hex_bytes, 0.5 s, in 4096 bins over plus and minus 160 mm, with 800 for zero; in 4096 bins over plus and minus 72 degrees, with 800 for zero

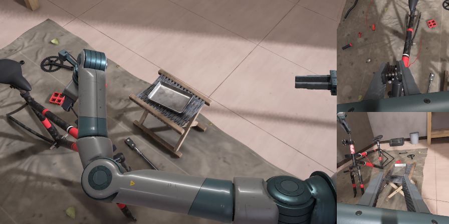R 533 1010 878, -94 26 23, 31 33 89, 45. L -337 905 690, -48 87 12, 36 7 93, 28. Camera 1596, 1 81 58, 100 -1 0

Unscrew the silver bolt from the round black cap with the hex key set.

7FF8027FB7FF800800A667F9856807A867F45B9FFF
